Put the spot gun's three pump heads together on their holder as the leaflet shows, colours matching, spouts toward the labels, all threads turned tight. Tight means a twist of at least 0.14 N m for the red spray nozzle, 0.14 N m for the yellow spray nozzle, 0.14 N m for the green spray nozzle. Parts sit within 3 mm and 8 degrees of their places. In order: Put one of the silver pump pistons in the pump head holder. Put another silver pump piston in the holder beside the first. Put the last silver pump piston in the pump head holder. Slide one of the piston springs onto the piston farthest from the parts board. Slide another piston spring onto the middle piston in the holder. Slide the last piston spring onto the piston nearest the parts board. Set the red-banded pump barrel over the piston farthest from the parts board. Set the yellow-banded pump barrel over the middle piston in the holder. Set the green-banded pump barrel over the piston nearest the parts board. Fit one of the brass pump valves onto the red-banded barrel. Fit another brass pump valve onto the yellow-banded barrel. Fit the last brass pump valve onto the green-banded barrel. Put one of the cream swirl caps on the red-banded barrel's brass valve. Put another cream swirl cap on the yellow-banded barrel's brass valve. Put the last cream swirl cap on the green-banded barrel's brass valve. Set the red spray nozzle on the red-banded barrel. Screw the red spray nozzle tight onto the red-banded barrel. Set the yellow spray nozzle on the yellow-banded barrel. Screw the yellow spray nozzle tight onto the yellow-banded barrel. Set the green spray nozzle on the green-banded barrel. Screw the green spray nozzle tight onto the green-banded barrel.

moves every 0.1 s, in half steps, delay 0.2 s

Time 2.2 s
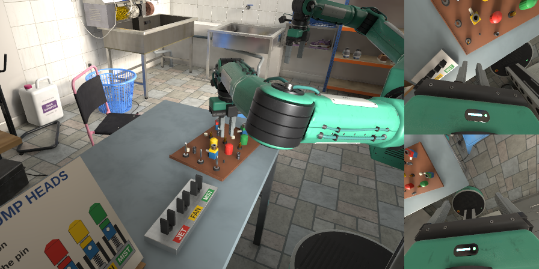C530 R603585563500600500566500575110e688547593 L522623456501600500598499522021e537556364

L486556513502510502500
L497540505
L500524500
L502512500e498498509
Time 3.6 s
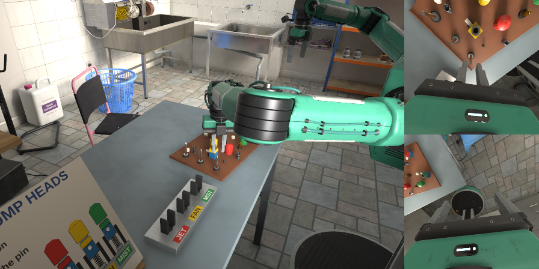C530 R606585565500600500566500575110e692547593 L518640461500600500600500508021e533560373

L501510496
L501524494
L501534494
L502538498
L504530499e495524503
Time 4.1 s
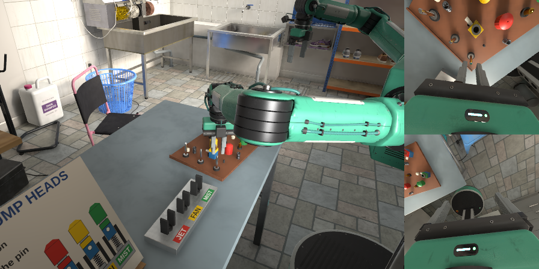C530 R606585565500600500566500575110e692547593 L518643461500600500600500508021e532561373

L502516500e496524501
L502506500
L502502500
hold
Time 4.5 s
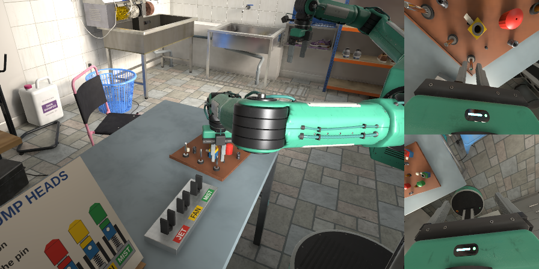C530 R606585565500600500566500575110e692547593 L518650460500600500600500508021e532566373

hold
L502496500500500500485
hold
L502498500
